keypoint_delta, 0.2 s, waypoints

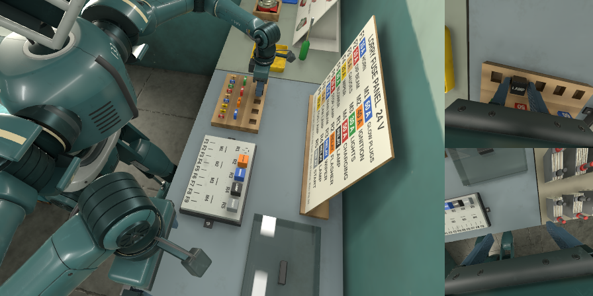R -110 475 109, 0 100 0, -21 0 -98, 110. L 123 684 730, 0 100 0, -23 0 -97, 37. Base. Camera 726, -1 82 57, 100 2 0

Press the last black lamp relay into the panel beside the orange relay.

R500500500 L500500500508500536492500464 B500500500
